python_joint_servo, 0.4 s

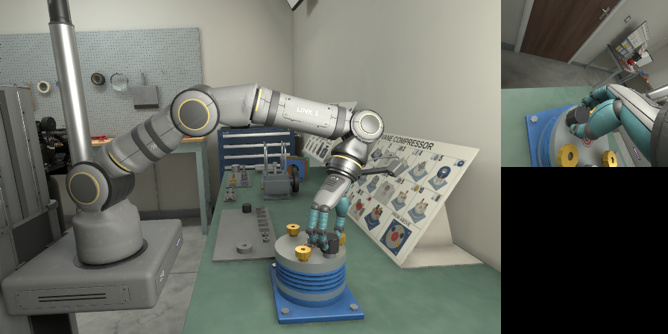R joints 12 51 13 55 -31 105 145, 508 -120 131, 0 0 -100, -83 -56 0, 28, tips 12 18 105, 20 59 106, 6 59 106. Torso joints 487. Base. Camera 363 -605 368, 2 98 -20, 100 -3 -4
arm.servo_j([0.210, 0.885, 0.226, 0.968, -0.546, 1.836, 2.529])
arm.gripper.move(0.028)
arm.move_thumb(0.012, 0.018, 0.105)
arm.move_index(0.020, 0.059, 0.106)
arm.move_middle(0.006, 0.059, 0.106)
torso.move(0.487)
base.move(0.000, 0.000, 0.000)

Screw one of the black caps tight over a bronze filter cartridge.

arm.servo_j([0.216, 0.693, 0.258, 1.299, -0.709, 1.555, 2.251])
arm.gripper.move(0.036)
arm.move_thumb(0.012, 0.013, 0.105)
arm.move_index(0.020, 0.064, 0.106)
arm.move_middle(0.006, 0.065, 0.106)
